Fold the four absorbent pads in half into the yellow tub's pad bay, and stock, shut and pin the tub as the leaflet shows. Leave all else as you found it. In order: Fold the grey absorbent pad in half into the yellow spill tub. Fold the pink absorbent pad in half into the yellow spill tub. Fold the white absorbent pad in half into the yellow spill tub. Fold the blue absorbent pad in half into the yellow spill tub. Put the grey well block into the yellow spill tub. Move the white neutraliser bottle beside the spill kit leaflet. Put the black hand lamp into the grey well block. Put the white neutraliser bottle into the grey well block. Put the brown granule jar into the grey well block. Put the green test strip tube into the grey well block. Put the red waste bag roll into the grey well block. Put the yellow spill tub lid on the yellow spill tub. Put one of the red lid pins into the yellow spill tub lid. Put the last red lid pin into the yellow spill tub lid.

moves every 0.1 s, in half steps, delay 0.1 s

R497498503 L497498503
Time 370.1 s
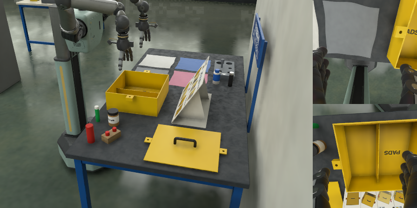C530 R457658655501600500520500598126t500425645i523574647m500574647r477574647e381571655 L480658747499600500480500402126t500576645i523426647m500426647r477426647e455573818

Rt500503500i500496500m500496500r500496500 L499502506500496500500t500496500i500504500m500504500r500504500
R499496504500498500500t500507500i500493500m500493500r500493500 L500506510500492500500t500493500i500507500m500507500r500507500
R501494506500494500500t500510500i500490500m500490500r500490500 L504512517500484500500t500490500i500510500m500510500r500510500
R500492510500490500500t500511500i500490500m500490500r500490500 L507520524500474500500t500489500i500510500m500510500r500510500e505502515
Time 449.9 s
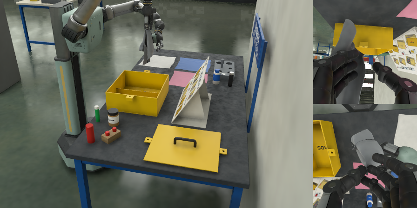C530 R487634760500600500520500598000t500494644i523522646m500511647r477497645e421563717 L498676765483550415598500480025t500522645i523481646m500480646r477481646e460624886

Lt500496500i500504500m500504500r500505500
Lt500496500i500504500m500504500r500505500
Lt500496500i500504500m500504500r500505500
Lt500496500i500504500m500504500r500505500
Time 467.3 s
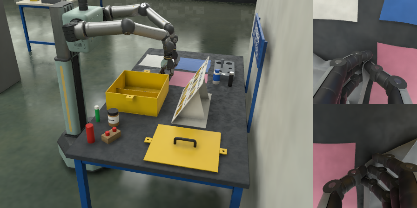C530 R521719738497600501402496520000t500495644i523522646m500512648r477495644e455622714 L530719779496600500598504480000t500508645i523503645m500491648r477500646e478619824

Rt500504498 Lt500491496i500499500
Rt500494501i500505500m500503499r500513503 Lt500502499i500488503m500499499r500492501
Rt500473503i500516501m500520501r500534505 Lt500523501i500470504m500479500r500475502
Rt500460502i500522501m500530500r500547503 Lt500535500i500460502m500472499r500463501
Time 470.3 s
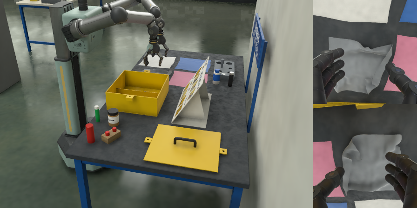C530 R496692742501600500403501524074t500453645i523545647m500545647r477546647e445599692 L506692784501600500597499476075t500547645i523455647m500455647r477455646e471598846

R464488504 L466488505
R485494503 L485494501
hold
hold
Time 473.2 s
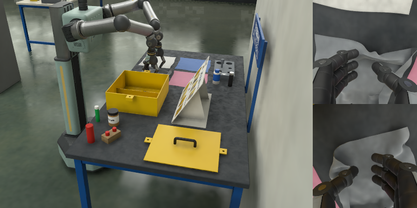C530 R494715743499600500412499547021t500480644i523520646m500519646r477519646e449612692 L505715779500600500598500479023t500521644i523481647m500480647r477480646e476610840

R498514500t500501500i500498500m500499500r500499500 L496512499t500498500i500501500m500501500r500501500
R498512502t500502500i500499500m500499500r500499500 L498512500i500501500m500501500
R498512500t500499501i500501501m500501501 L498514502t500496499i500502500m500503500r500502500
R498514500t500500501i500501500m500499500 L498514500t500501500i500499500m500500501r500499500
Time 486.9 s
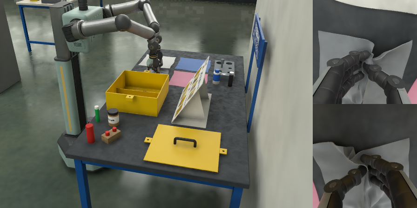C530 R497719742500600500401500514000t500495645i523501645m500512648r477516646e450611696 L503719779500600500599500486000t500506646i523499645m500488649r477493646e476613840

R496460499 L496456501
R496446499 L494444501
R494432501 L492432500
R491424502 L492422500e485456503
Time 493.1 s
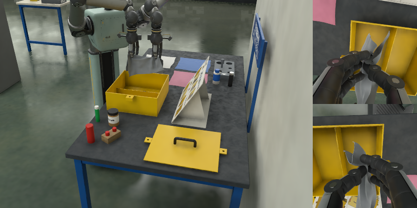C530 R465662698499600500520500598000t500495644i523501645m500512648r477516646e392573684 L501662691500600500481500402000t500505645i523500645m500488649r477494645e523574763

B503504488
R497498503
hold
hold
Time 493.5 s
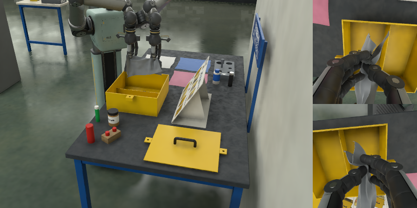C530 R463662695499600500524500597000t500495644i523501645m500512648r477516646e390573685 L499662686500600500476500403000t500505645i523500645m500488649r477494645e524574757

hold
hold
hold
hold
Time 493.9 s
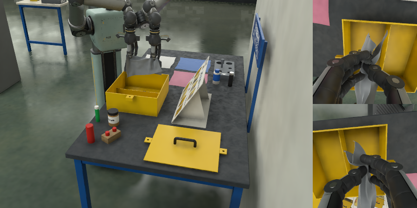C530 R463662695499600500524500597000t500495644i523501645m500512648r477516646e390573685 L499662686500600500476500403000t500505645i523500645m500488649r477494645e524574757

hold
hold
hold
hold
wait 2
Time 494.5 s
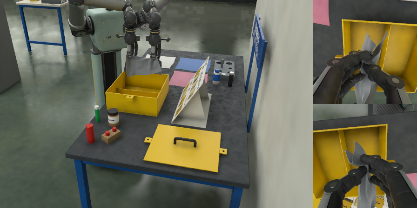C530 R463662695499600500524500597000t500495644i523501645m500512648r477516646e390573685 L499662686500600500476500403000t500505645i523500645m500488649r477494645e524574757

hold
R498506500 L498506500
R499518496 L498518498
R500534492500498500500 L501536494
R500546490 L502550490500498500500
R500552492 L502556490
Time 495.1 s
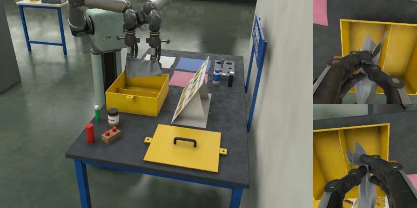C530 R463666694499600500523500597000t500495644i523501645m500512648r477516646e391575683 L499666686500600500476500403000t500505645i523500645m500488649r477494645e525577756

R499554496 L499556494
R498554498 L498554500
R498552500 L498554502
R498552502e513524487 L498552500
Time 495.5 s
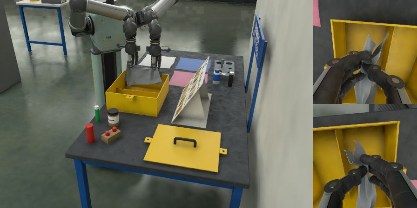C530 R464678692499600500523500597000t500495644i523501645m500512648r477516646e394582679 L499678684500600500477500403000t500505645i523500645m500488649r477494645e527583751

R496552501 L498550500
R497550497 L498550498
R495548493 L497550493
R494536480 L494536480
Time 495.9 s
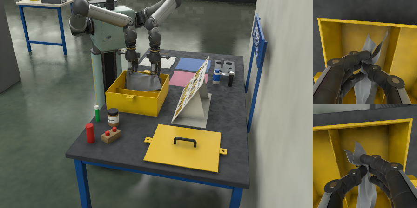C530 R463689692499600500523500597000t500495644i523501645m500512648r477516646e397587676 L499690683500600500477500403000t500505645i523500645m500488649r477494645e529589747

R491524469 L491522469
R488514462 L488514462
R488512462 L488512462
R491514469 L491512467e472512471
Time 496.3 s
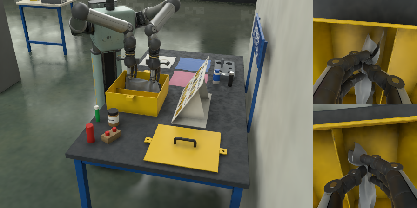C530 R462696685499600500523500597000t500495644i523501645m500512648r477516646e396591673 L498697677499600500477500403000t500505645i523500645m500488649r477494645e526594741

R493518478 L493516476
R495520493 L497520493498500500500
R500520508 L502522511
R503518521 L503520521
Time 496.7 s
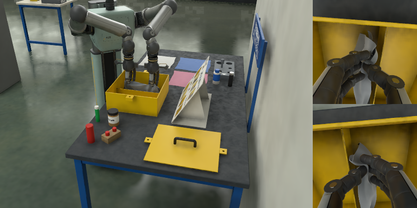C530 R460700680500600500523500597000t500495644i523501645m500512648r477516646e394594671 L497701672500600500477500403000t500505645i523500645m500488649r477495645e522596737

R504518526e518508502 L505518524
R504518526 L504516526
R504518526 L504516526
R505516524 L505518524
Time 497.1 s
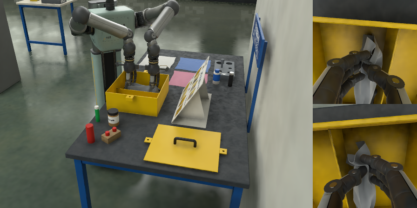C530 R461704685499600500523500597000t500495644i523501645m500512648r477516646e398596672 L498705676500600499477499403000t500505645i523500645m500488649r477495645e525598738

R503516523 L505518524
R503518523 L503518523
R503518521 L503518521
R503518521 L503518521
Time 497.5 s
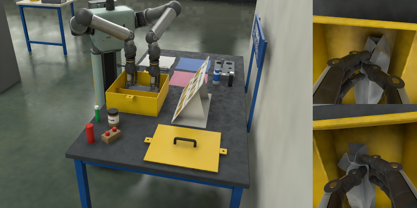C530 R463708689499600500523500597000t500495644i523501645m500512648r477516646e401599672 L499709681500600499477499403000t500505645i523500645m500488649r477495645e529600740

R501516521 L502516519
R502518519 L502516519
R502518517 L502518519
R502516517 L502518517
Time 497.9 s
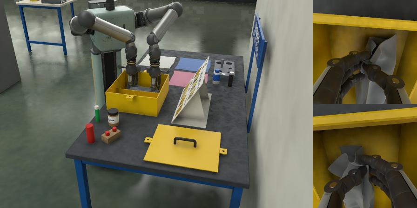C530 R463712693499600500523500597000t500495644i523501645m500512648r477516646e404602672 L500713685500600499477499403000t500505645i523500645m500488649r477495645e531602742

R502514517 L502516517
R501512513 L501510513e512520503
R500508508 L500506508e512524501
L499502504
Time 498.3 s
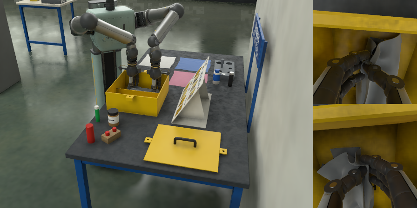C530 R464716696499600500523500597000t500495644i523501645m500512648r477516646e407604672 L500717688500600499477499403000t500505645i523500645m500488649r477495645e534604743

hold
hold
R499498504 L499498504
R498498508 L501498506
R500498510 L502498511
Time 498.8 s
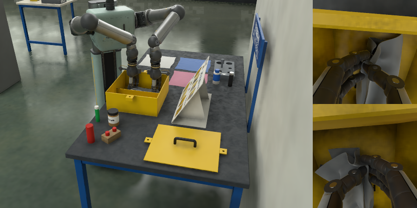C530 R464716697499600500523500597000t500495644i523501645m500512648r477516646e407604672 L500717688500600499477499403000t500505645i523500645m500488649r477495645e535606743

R501498513 L501498513
R500498510 L502498511
R498500508 L501498506
L499498504
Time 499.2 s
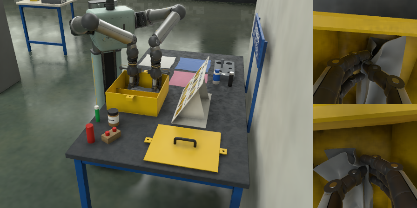C530 R465716699499600500523500597000t500495644i523501645m500512648r477516646e408604672 L501717690500600499477499403000t500505645i523500645m500488649r477495645e536606744

hold
Rr500501500
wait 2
Rt500507497 Lt500492496
Rt500504498i500502500m500494497 Lt500495497i500498500m500508497r500499500
Rt500494500i500510501m500500498r500503501 Lt500505499i500490501m500501498r500493501
Rt500486500i500517501m500505498r500504501 Lt500514499i500483501m500495498r500488501
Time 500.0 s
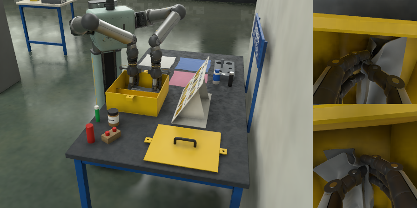C530 R465716699499600500523500597000t500495644i523501645m500512648r477515645e408605672 L501717691500600499477499403000t500505645i523500645m500488649r477494645e536606745

Rt500484500i500516501m500507499 Lt500515500i500483501m500493498r500488501
Rt500487501i500511501r500504501 Lt500513500i500489501m500492499
Rt500493501r500504501 Lm500495500
Lt500503500r500497500
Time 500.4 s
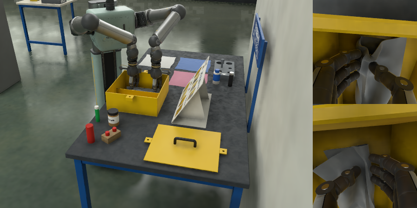C530 R465717699499600500523500597017t500482644i523517646m500517646r477517646e408605672 L501717690500600499477499403017t500518645i523483646m500483646r477483646e536606745

Rt500499500
Rr500502500 Lr500497500
Rm500502501
Ri500502501 Lm500498500r500497501
Ri500502500 Lr500497501
Rm500501500 Lr500497501
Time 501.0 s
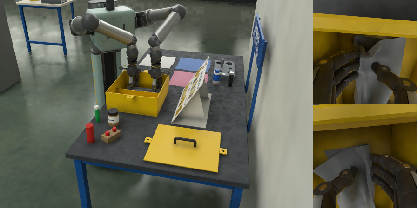C530 R465717699499600500524500597022t500479645i523519647m500520647r477519647e408605672 L501717690500600500477499403022t500521645i523482647m500481646r477481647e536606744

hold
R499494504r500502501 L499494506m500498501
R499488504 L499490506
R499480504 L501482506
R499472504r500501500e496478507 L501472504
R499466504 L499468506
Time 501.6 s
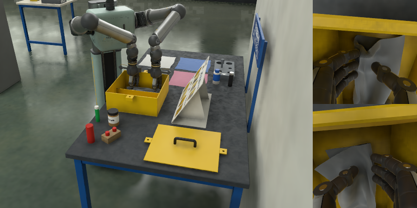C530 R464715699499600500523500597022t500479645i523519646m500520647r477520647e408604672 L501716690500600499477499403022t500521645i523482647m500481647r477481647e536605745

R499466504 L499464506m500499500r500498500
R501464504m500500499r500500499 L501464504
R501462504 L501464504
R499458504 L501458504
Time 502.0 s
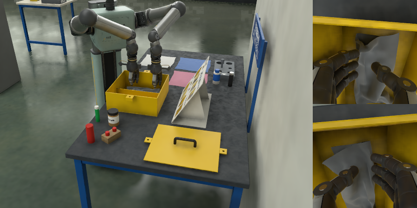C530 R464708699500600500523500597022t500479645i523519646m500519647r477520647e406598674 L501709690500600500477500403022t500521645i523482647m500481647r477481647e536601747

R498450502 L500450502m500499499
R497440495i500499500r500500501 L499438496m500500499r500499500
R494432488i500499500r500499500 L498432489m500501500r500501500
R493428486m500500501r500499500e472458514 L497428485
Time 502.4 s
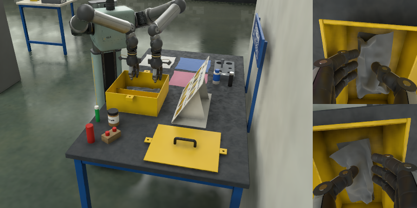C530 R464697699500600500523500597022t500479645i523520647m500519646r477520646e402593675 L502698690500600499477499403023t500521645i523482647m500480646r477479647e536595750

R493430486e474460515 L495430487r500502500
R496444491e481470512 L496442491
R497462495m500499500 L497460495
R498482498 L498480498
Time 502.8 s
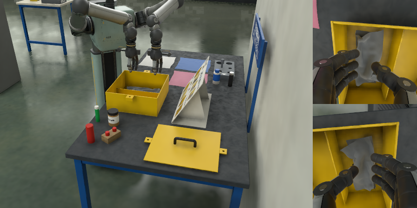C530 R463683696500600500523500597022t500479645i523519646m500520647r477519647e396584678 L501684687500600499477499403022t500521645i523482647m500481647r477481647e533588752

R500492500
hold
R498498502
hold
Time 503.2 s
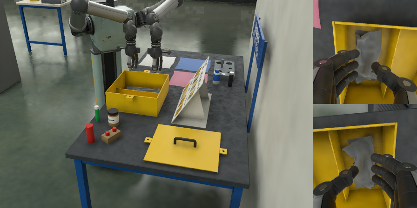C530 R463681696499600500523500597022t500479645i523519646m500519647r477519647e395583678 L501682687500600500477499403022t500521645i523482647m500481647r477481647e532587752

hold
R504508501 L502498500
R509520498 L508498500
R517538498 L515500499
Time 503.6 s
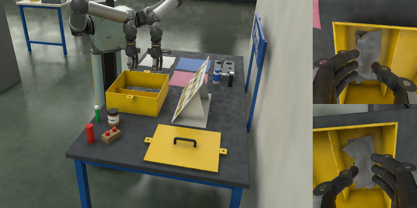C530 R464682695499600500523500597022t500479645i523519646m500519647r477519647e396583678 L502682687500600499477499403022t500521645i523482647m500481647r477481647e532587752

R524552495 L519500498
R528560494 L521498497
R526560496 L521498497
R519558496 L519498498
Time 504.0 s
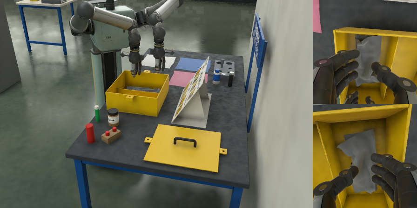C530 R470694694499600500523500597022t500479645i523519646m500519647r477519647e403590677 L506682686500600499477499403022t500521645i523482647m500481647r477481647e533588753

R515548499e525528498 L512498501
R506540501 L506498501e495496497
R502536500 L504498501
R498532500 L502498500
